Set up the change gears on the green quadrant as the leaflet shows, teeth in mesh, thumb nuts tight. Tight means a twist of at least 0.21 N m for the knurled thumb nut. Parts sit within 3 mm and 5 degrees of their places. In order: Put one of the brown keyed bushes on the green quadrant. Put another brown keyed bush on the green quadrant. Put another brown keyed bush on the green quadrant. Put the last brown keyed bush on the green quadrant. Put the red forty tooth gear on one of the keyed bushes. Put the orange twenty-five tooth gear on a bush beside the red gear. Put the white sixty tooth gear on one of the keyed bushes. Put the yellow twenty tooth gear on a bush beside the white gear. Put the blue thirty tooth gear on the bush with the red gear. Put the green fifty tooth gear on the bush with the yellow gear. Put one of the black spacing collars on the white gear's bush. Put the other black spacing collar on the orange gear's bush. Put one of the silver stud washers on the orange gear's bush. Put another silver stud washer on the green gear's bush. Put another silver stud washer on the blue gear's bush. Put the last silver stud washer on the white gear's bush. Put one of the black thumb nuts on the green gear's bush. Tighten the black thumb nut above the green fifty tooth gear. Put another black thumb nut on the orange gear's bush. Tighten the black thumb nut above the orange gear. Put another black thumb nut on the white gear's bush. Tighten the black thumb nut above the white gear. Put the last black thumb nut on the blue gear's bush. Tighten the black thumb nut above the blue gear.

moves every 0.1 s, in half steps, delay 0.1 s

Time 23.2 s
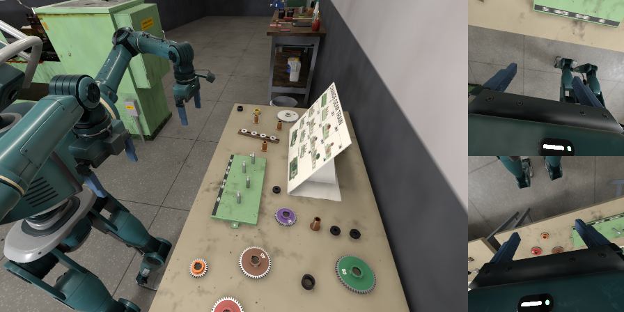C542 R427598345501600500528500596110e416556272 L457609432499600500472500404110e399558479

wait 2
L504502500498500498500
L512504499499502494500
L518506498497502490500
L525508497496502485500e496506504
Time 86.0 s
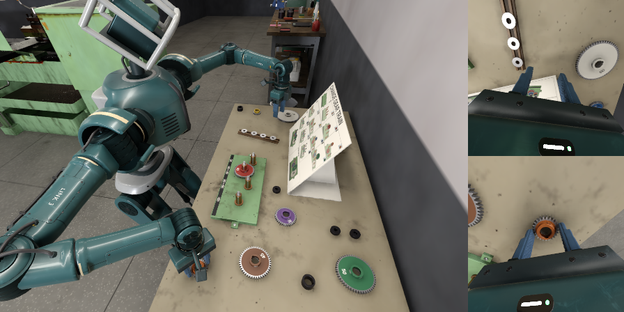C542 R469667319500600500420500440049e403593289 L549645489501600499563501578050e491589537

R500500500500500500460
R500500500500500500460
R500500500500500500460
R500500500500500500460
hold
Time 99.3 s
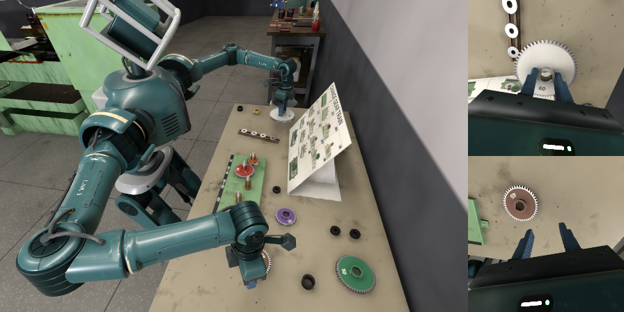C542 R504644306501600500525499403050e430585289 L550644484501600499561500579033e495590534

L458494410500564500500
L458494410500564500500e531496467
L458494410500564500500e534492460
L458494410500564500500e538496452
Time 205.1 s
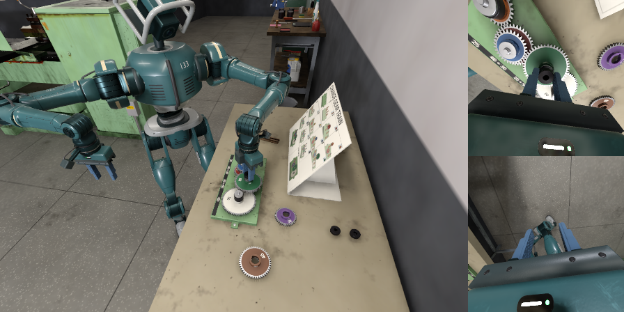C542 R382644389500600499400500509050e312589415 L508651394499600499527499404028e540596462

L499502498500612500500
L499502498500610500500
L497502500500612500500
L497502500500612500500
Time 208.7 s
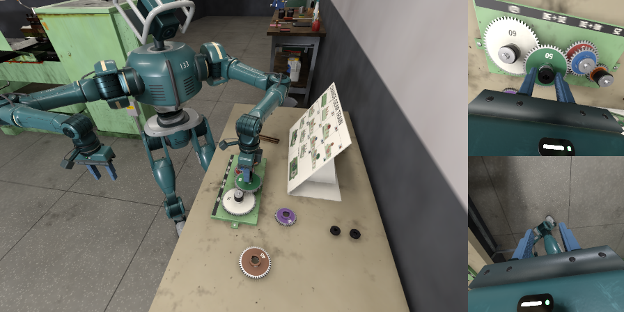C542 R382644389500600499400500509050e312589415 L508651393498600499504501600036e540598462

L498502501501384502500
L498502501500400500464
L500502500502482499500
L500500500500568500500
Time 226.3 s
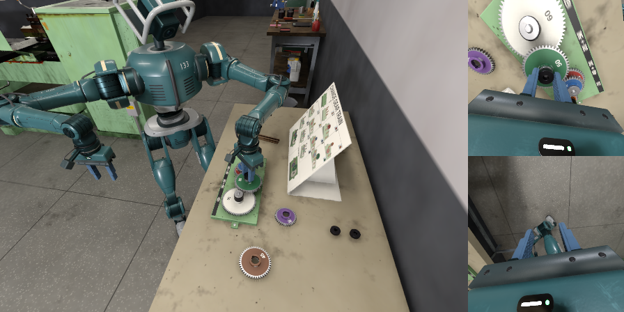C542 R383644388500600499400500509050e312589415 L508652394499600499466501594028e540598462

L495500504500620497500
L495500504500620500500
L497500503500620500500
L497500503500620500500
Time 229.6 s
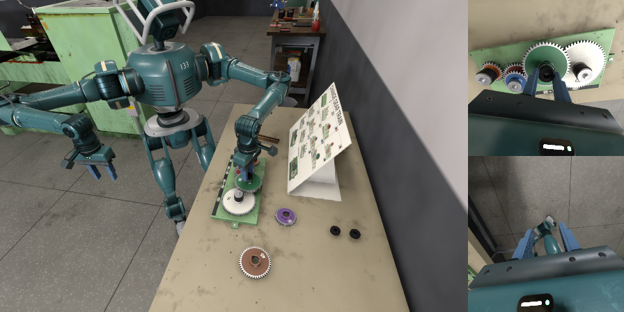C542 R382644389500600499400500509050e312589415 L507652394499600499442498419028e540596462

L500500500500526500500
hold
hold
L499500498500502500522
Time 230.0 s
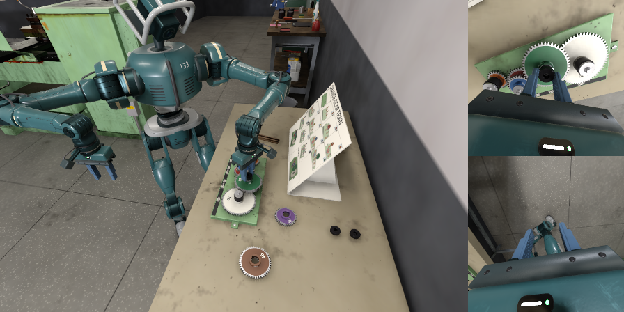C542 R382644389500600499400500509050e312589415 L507652394498600499431498427028e540596462

hold
hold
hold
hold
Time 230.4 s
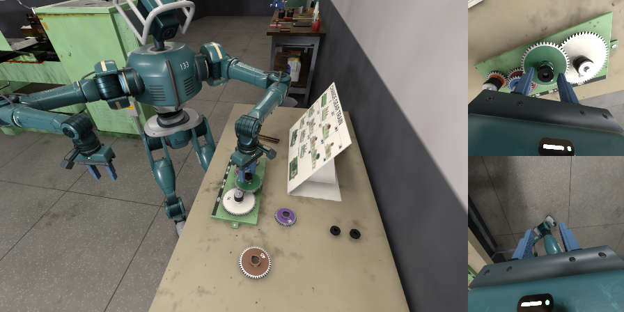C542 R382644389500600499400500509050e312589415 L507652394498600499431498428050e540596462

hold
L501480502500500500496
L504460507500496500500
L520460535494474500500e528476539
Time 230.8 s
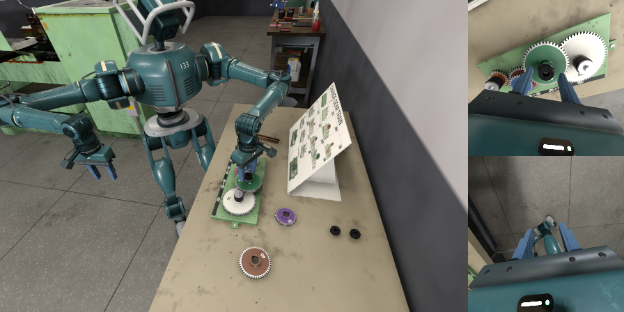C542 R382644388500600499400500509050e312589415 L508648395498600498432498427046e541594463

L539472569492452499500
L552484590491438502500
L553494597491432502500
L551500601491430505500
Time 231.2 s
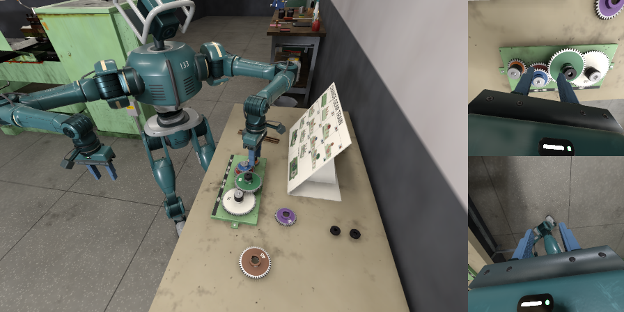C542 R382644389500600499400500509050e312589415 L518644413500600491469492405046e552592483

L548502604491430505500
L548500607490430506500
L546500605491430508500
L544500605491430511500
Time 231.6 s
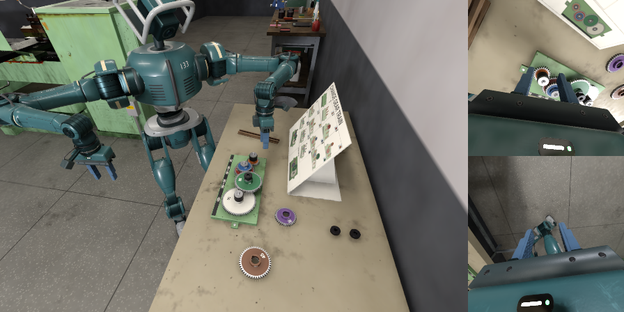C542 R382644389500600499400501509050e312589415 L528644436502599484522484404046e556592513

L544500605491430511500
L544500605489432512500
L546500605489432512500
L548500604488432513500e426490638
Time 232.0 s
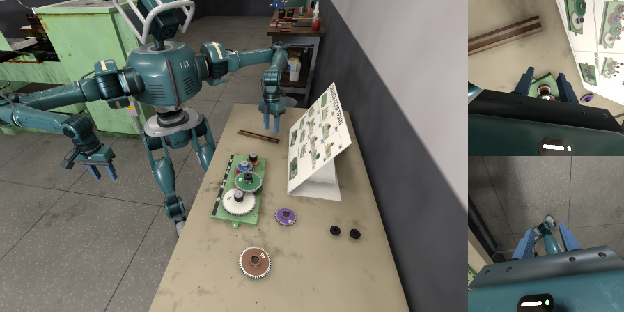C542 R382644389500600499400501509050e312589415 L538643459503597477569481430046e547590545

L552500603486432515500e410494626
L555500600488434516500e406498608
L561500598488436516500e406498590
L569500591486440517500e416504568
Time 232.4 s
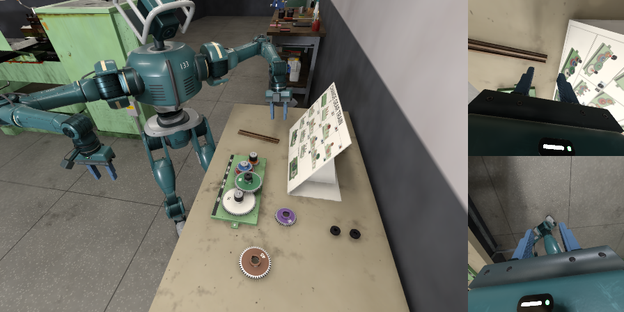C542 R382644389500600499400501509050e312589415 L550643481505595468596486475046e527589570

L575500586486442517500e430506550
L584500575485448516500e457510530
L593498565485454516500e482512510
L602498547485462513500e509510495
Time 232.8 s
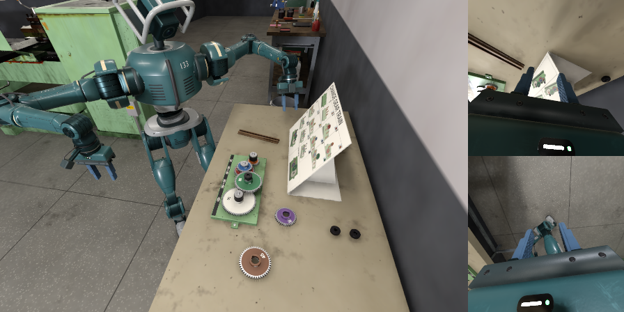C542 R382644389500600499400500509050e312589415 L569643498507591459599499516046e517591577

L608500530487472509500e531512481
L614500509487482506500
L617498494489490502500
L615498480490498495500
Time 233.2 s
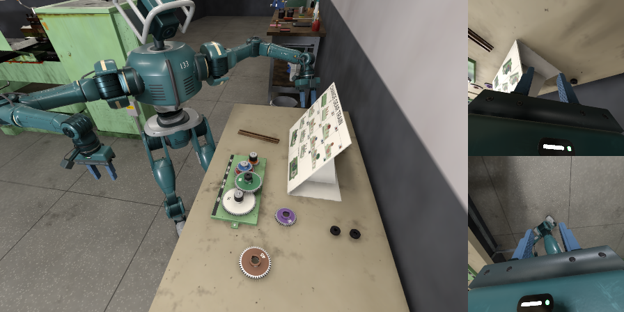C542 R382644389500600499400501509050e312588415 L593643501509587451595508531046e527593570

L612498467491506492500
L608506457492512488500
L603516451494514487500
L587544454496512490500
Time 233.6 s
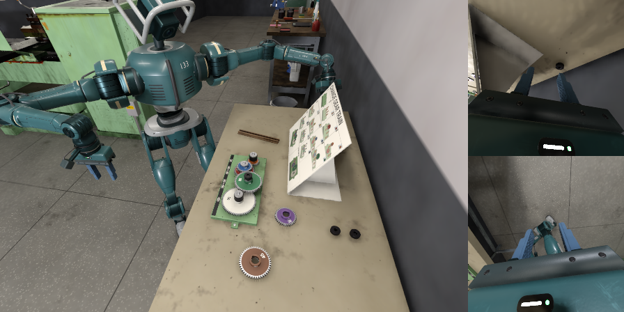C542 R382644389500600499400500509050e312589415 L617644493511583445597503524046e543593553

L570568455499508493500
L552568447500504494500
L534554439
L517532446
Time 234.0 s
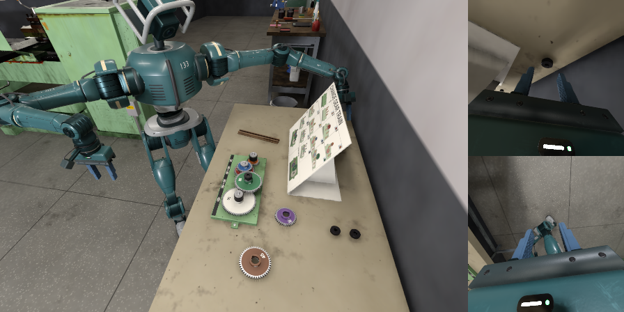C542 R382644388500600499400500509050e312588415 L630657482512582444598500521046e553593532

L507514462
L503504482
hold
L499500498
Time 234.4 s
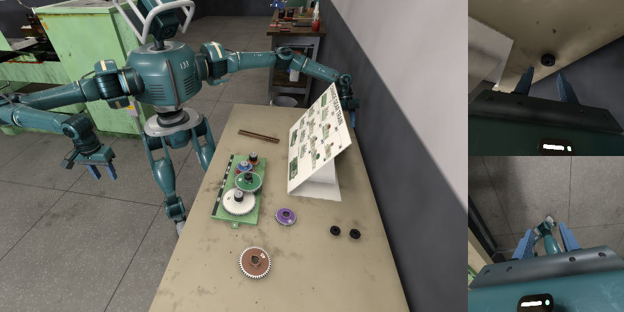C542 R382644388500600499400500509050e312588415 L631659477512582444598500521046e554593527

hold
L500500500
hold
hold
L500520500
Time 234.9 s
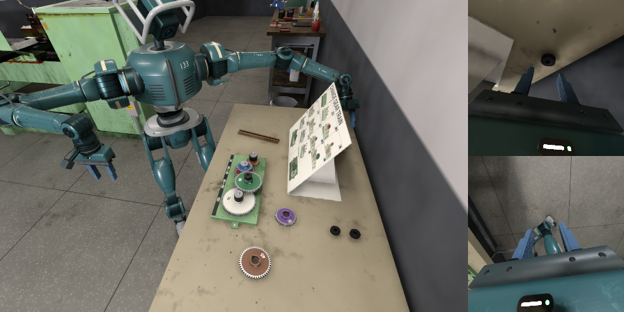C542 R382644389500600499400500509050e312588415 L631659477512582444598499521046e554593527

L502538499
L502540499
L502532499
L500518500
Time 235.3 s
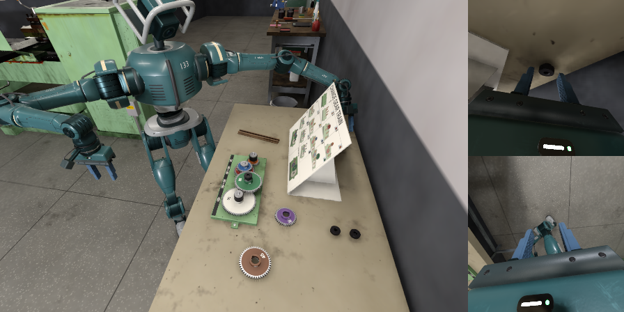C542 R382644389500600499400500509050e312588415 L631667477512582444598499521046e555597523

hold
hold
L500498500500500500460
L500500500500500500460
L500500500500500500460
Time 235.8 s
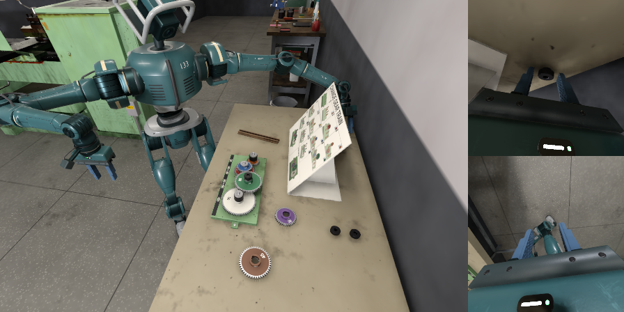C542 R382644389500600499400500509050e312588415 L631667477512582444598499521040e555597523

L500500500500500500464
hold
hold
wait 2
L500480503497500500500
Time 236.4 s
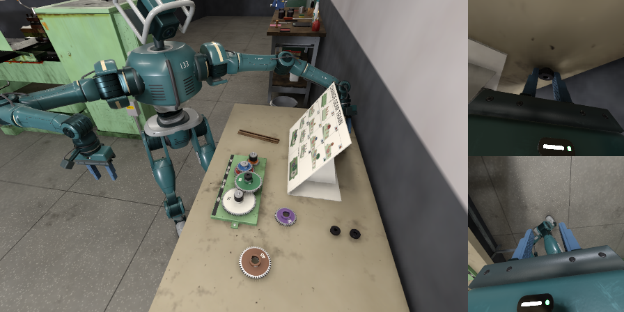C542 R382644389500600499400500509050e312588415 L631667477512582444598499521028e555597523

L500458506
L497444527
L491442545
L481456564
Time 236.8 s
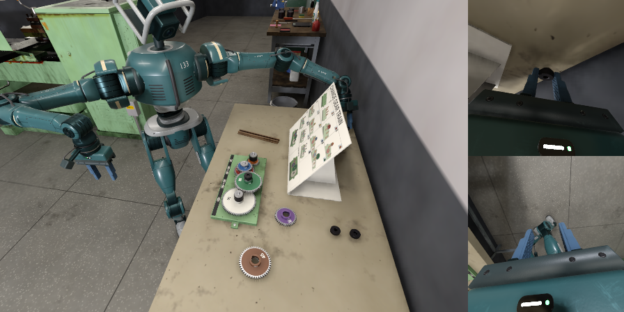C542 R382644388500600499400500509050e312588415 L630658481513582444598499521028e553593532

L469472574
L461488577e460506582
L457502569e456514575
L461524555
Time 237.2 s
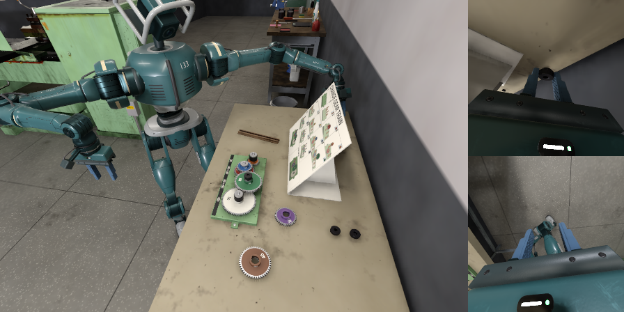C542 R382644389500600499400500509050e312589415 L623653497513581443598499521028e545594550

L472540541
L484548524
L494548511
L500540503
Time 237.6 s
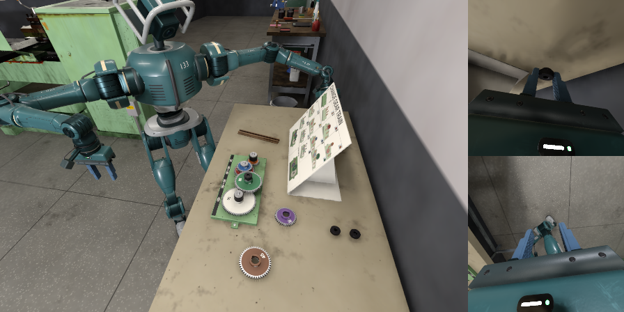C542 R382644389500600499400500509050e312589415 L618662504512581443598500521028e542595554

L501530502
hold
L500504500
L500500500
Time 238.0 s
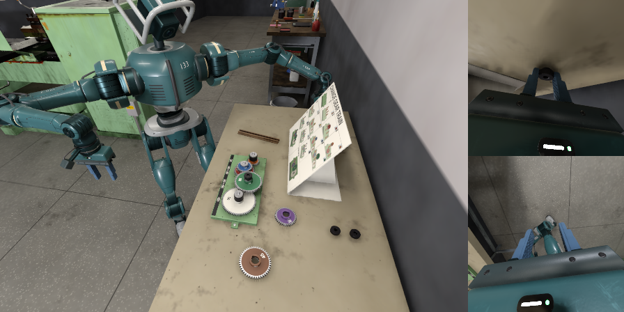C542 R382644389500600499400500509050e312589415 L618668505512581443598500521028e543595552

hold
hold
L500500500500500500522
hold
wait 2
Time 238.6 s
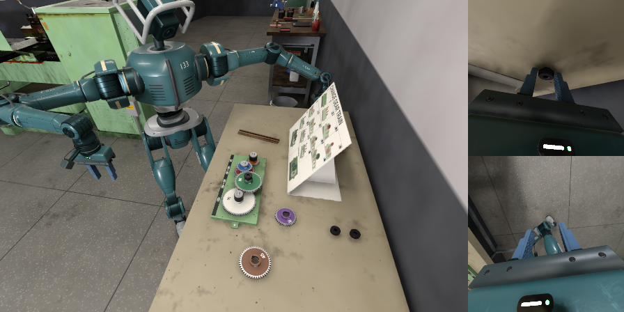C542 R382644389500600499400500509050e312589415 L618667505512581443598500521043e543595552

hold
hold
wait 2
L500482500
L500462500503502500500
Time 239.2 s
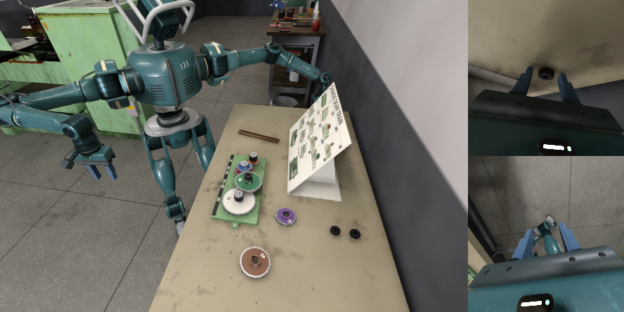C542 R382644389500600499400500509050e312589415 L618667505512581443598500521050e543595553

L501446502516508500500
L504442502530514498500
L504464502547522499500
L501492502558530500500
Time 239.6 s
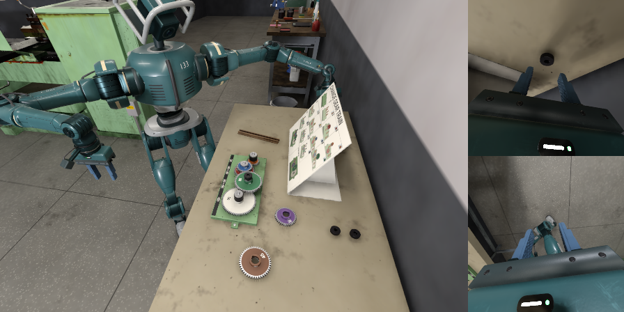C542 R382644389500600499400500509050e312589415 L618656505509589456599496512050e544592551

L498504501557530501500
L496502501549528505500
L496500501534520505500
L497500500521512503500
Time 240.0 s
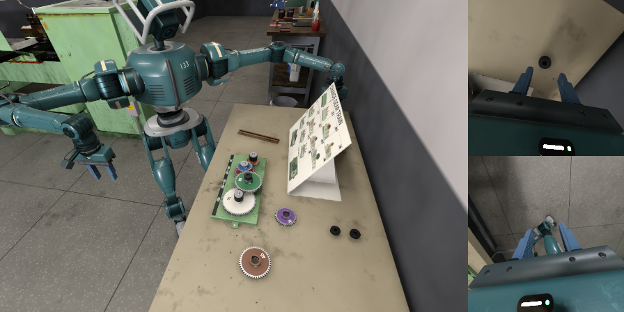C542 R382644389500600499400500509050e312589415 L618656505501600492599498489050e550591540

hold
L499500498503502500500
hold
hold
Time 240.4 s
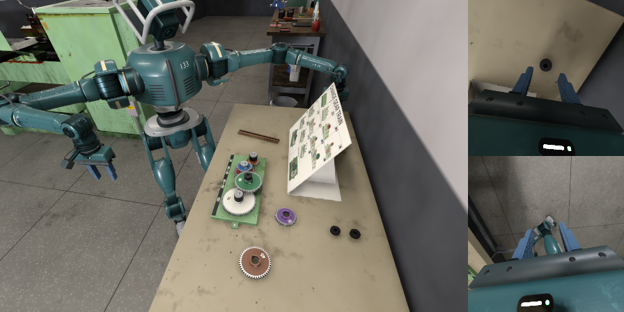C542 R382644389500600499400500509050e312589415 L617656505501600499599499485050e551591539

hold
L498516501498496501500
L500534503498490501500
L501548502500488500500
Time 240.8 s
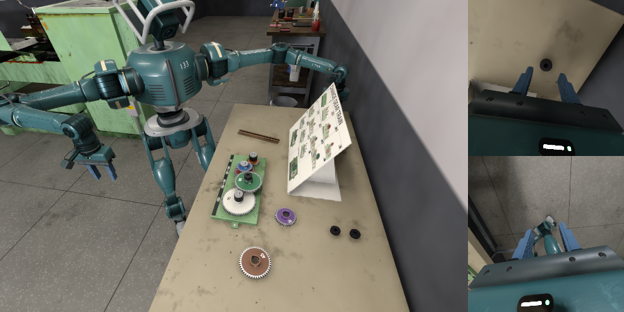C542 R382644389500600499400500509050e312589415 L617658505500600499599500488050e551592538

L500554500500490500500
L498544501500494500500
L500526500
L500512500
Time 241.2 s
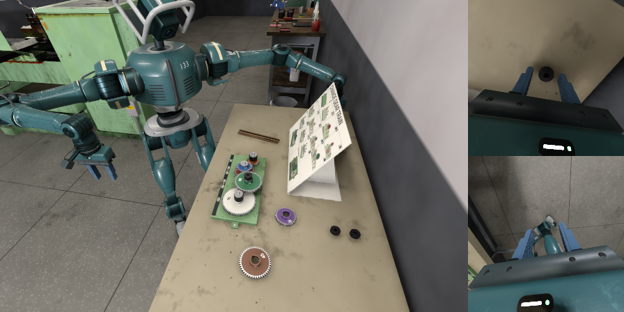C542 R382644388500600499400500509050e312589415 L617668506500600499600500494050e552593536

hold
hold
L500498500500500500460
L500498500500500500460
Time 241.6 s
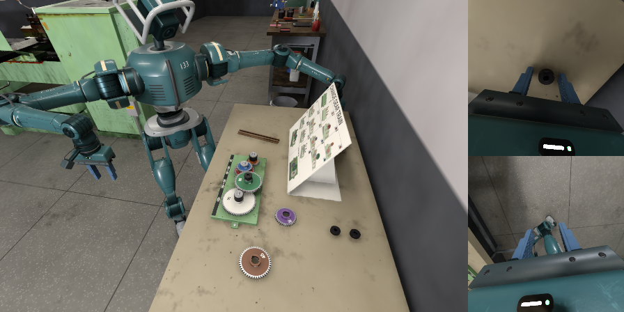C542 R382644389500600499400500509050e312589415 L617669506500600499600500494050e552593536

L500500500500500500460
L500500500500500500462
hold
hold
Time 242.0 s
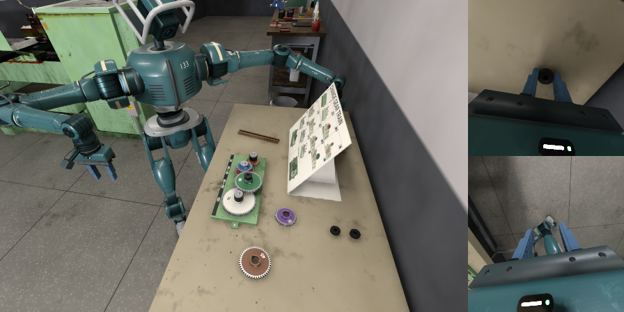C542 R382644389500600499400500509050e312589415 L617669506500600499600500494028e552593536

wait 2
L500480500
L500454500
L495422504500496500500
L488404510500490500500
